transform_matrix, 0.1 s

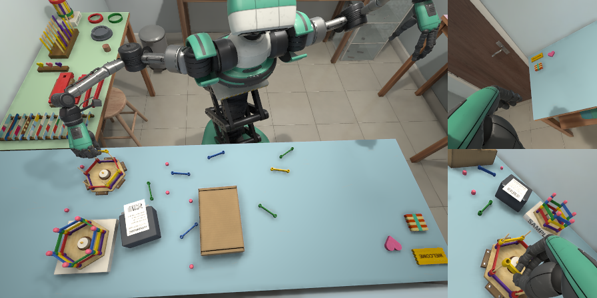R 185 -702 115, -3 5 -100, 99 -12 -3, 0, tips 17 42 124, 21 57 123, 3 53 123, -12 51 119, -28 66 110. L 359 458 400, 1 0 -100, -100 0 -1, 96, tips 15 12 123, 21 -106 124, 4 -106 125, -13 -107 122, -28 -104 102. Base. Camera 768 -404 912, -44 19 -88, 37 93 1
right matrix: 0.117 0.993 -0.028 0.185 0.992 -0.115 0.047 -0.702 0.043 -0.033 -0.999 0.115; gripper: 0.000; thumb: 0.017 0.042 0.124; index: 0.021 0.057 0.123; middle: 0.003 0.053 0.123; ring: -0.012 0.051 0.119; little: -0.028 0.066 0.110
left matrix: -0.001 -1.000 0.010 0.359 -1.000 0.001 -0.002 0.458 0.002 -0.010 -1.000 0.400; gripper: 0.096; thumb: 0.015 0.012 0.123; index: 0.021 -0.106 0.124; middle: 0.004 -0.106 0.125; ring: -0.013 -0.107 0.122; little: -0.028 -0.104 0.102
base: 0.000 0.000 0.000

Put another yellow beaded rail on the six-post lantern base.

right matrix: 0.116 0.993 -0.027 0.186 0.992 -0.115 0.047 -0.702 0.043 -0.032 -0.999 0.110; thumb: 0.018 0.060 0.116; index: 0.020 0.046 0.119; middle: 0.004 0.046 0.119
